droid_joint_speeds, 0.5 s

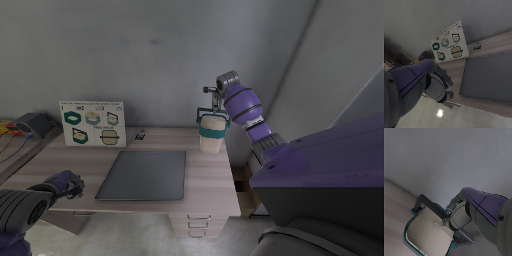R joints 44 42 5 86 20 -87 27, 518 -507 295, 3 0 -100, 78 -62 2, 9, tips 16 32 124, 20 58 125, 4 56 125, -13 53 122. L joints 36 31 -31 116 14 -80 40, 491 143 221, 13 -3 -99, -99 1 -13, 13, tips 15 -33 124, 24 -61 125, 6 -61 125, -10 -40 66. Torso joints 517. Base. Head -36 40. Camera 99 -50 672, 62 -45 -64, -59 -81 0

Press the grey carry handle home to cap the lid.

[-0.04, -0.01, 0.01, -0.01, -0.01, 0.05, 0.01, 1.00, 0.000, 0.000, 0.000, 0.000, 0.000, 0.000, 0.000, 0.000, 0.000, 0.000, 0.000, 0.000, 0.00, 0.00, 0.00, 0.00, 0.00, 0.00, 0.00, 0.86, 0.000, 0.000, 0.000, 0.000, 0.000, 0.000, 0.000, 0.000, 0.000, 0.000, 0.000, 0.000, 0.000, 0.000, 0.000, 0.000, 0.00, 0.00]
